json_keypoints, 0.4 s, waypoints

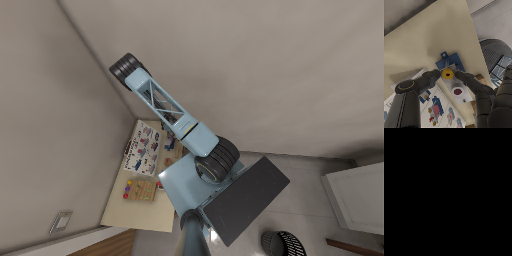R 594 0 111, -1 0 -100, -94 -34 1, 32, tips 0 -29 176, 30 125 156, 0 26 178, -30 122 159. Base. Camera -5 164 1181, 41 -29 -86, -58 -82 0
{"arm": {"points": [594.5, 0.6, 230.5, 618.2, 9.0, 110.4, 569.6, -8.4, 110.7], "thumb": [0.0, -28.8, 175.8], "index": [30.3, 125.2, 156.5], "middle": [0.0, 26.1, 178.2], "ring": [-30.3, 122.3, 159.2]}, "base": [0.0, 0.0, 0.000]}

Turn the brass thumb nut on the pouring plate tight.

{"arm": {"points": [593.5, 0.2, 230.8, 611.8, 18.3, 110.8, 575.1, -18.3, 110.8], "thumb": [0.0, -29.2, 175.7], "index": [30.3, 125.2, 156.4], "middle": [0.0, 26.6, 178.4], "ring": [-30.3, 125.7, 155.8]}, "base": [0.2, 0.0, 0.000]}
